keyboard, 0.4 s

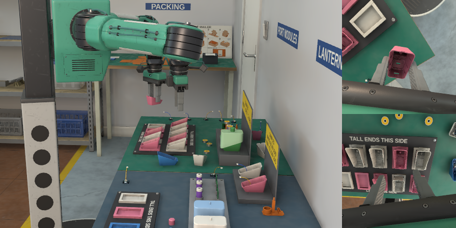R 33 424 1644, 1 100 3, 16 3 -99, 53. L -69 473 1957, 0 100 0, -64 0 77, 38. Base. Camera 1382, 0 27 96, 100 -1 0

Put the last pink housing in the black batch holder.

R> d6 r83 s2 q18 L> d4 r7 s53 q42 x2
